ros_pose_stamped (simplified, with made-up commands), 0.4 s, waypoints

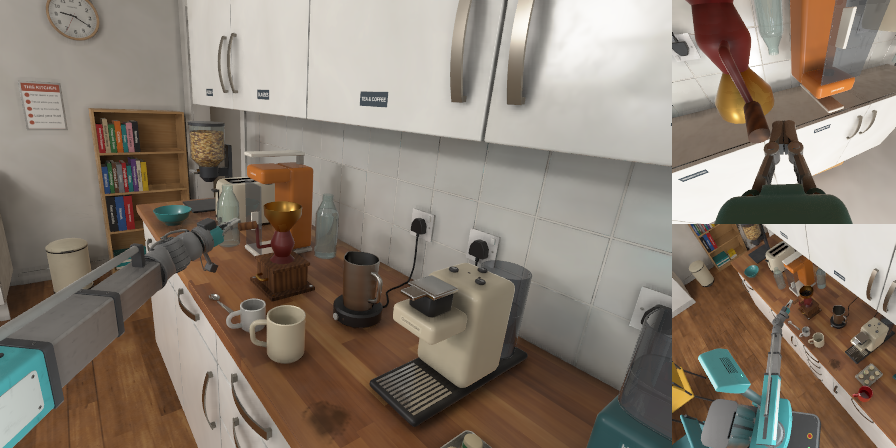R 58 911 205, 42 89 19, -91 42 1, 0. Camera 481 -9 531, -15 94 -31, 98 18 5
pose: {position: {x: 0.0577, y: 0.9108, z: 0.2053}, orientation: {x: -0.339, y: 0.539, z: 0.418, w: 0.648}}
gripper: {position: 0.0000}

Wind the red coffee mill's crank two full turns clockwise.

pose: {position: {x: 0.0652, y: 0.9046, z: 0.2092}, orientation: {x: -0.334, y: 0.534, z: 0.417, w: 0.655}}
gripper: {position: 0.0003}
